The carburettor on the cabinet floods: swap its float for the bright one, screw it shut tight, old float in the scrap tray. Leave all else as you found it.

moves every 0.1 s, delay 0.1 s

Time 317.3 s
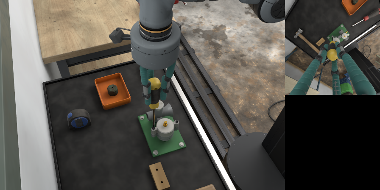C551 R504640366499600500447499585031e562577376

R500500500500443500500
R499500500499441500500
R499499501499442500500
R500499501500442500500e500493503
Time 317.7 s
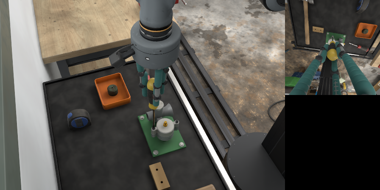C551 R504640366499600500403499524031e563572377

R501499500500442500500
R500499500500441500500
R500500500499442500500
R499500501499442500500
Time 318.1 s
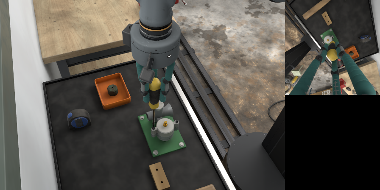C551 R504640366500600499427499431031e562567379

R499500501500442500500
R500499500500442500500
R500500500500442499500
R500500500500442499500
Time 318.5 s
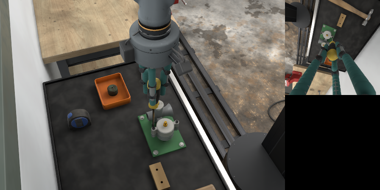C551 R504640366500600500507500400031e561565382

R500500500499441499500
R500499500499442500500
R500499500500442500500
R500500500500442500500
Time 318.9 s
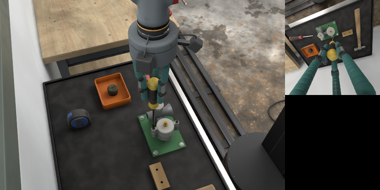C551 R504640366501600500575500433031e560563384

R500500499500441499500
R500500500500442499500
R500500500500446500500
R500504500499466500500
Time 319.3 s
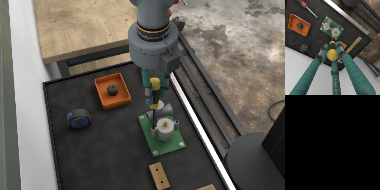C551 R504640366500600501597499524031e559563386

R501507500500492500500
R500505500500523500500e503501494
R500502500501546500500e502502493
R500502499501557500500
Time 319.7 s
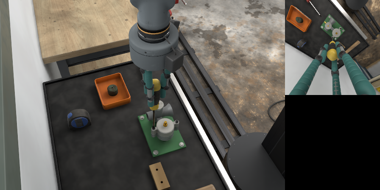C551 R504641366501600500600499500031e559563385

R500502500501560500500
R500502501500560500500
R500502501500560500500
R500502501500559500500
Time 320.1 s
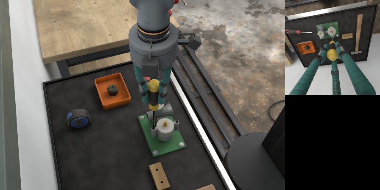C551 R504641366501600500563499422031e560564383

R500502500500559500500
R500502500500560500500e504507493
R500502500501560500500
R500502499501559500500
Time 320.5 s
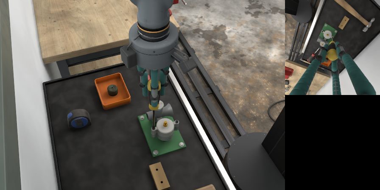C551 R504641366501600499491499400031e560565382

R500502500501559500500
R500502501500560500500
R500502500500561500500
R500502499501560500500
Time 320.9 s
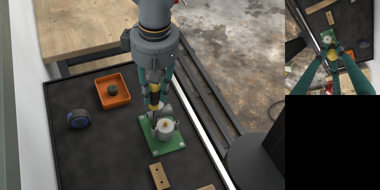C551 R504641366500600498417499444031e562568380

R500502499501560500500
R500502500501559500500
R500502500501559500500
R500502500501560500500e502514495
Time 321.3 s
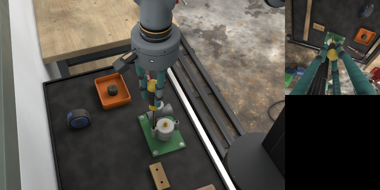C551 R504641366499600500408499539031e563572378

R500502500500560500500
R500502500500559500500
R500502500501556500500
R499502500501536500500
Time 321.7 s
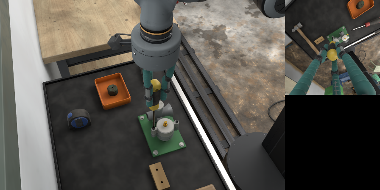C551 R504641366499600501471499596031e562577376

R500502500500513500500
hold
hold
R499498500
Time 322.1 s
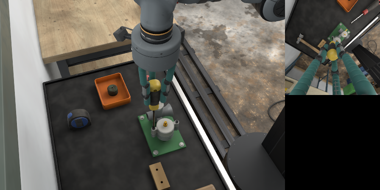C551 R504641366498600500481499598031e562578376

R499495500500497499500
R500495501500476500500
R501498502500453500500
R502499500500444500500e503492501
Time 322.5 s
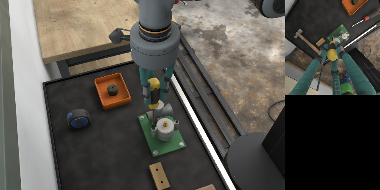C551 R504640366499600501457499590031e562576377

R500499500500443500500
R500500500499442500500
R500500501499441500500
R500499501500442500500
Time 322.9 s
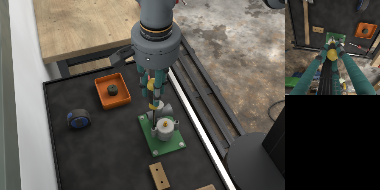C551 R504640366499600499403499524031e563571378

R500499501500442500500
R500500500499442500500
R500500500499442500500
R500499501500441500500
